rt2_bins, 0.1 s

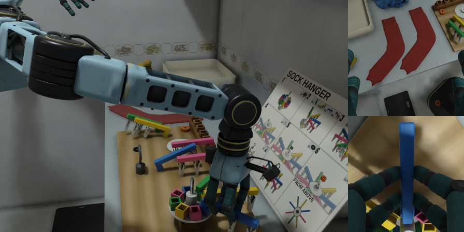R 339 -659 887, -5 -1 -100, -93 -36 5, 8, tips 18 -11 130, 19 13 131, -19 13 130, -19 -11 130. L 386 182 1204, 55 -41 -73, -67 -73 -9, 112, tips 19 66 131, 19 -66 131, -19 -66 131, -19 66 131. Base. Camera -55 -1053 1339, 51 76 -41, 83 -56 0

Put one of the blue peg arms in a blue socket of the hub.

0 128 128 128 128 128 128 228 128 126 128 128 130 128 128 130 128 128 126 128 128 128 128 128 128 128 0 128 128 128 128 128 128 128 128 128 128 128 128 128 128 128
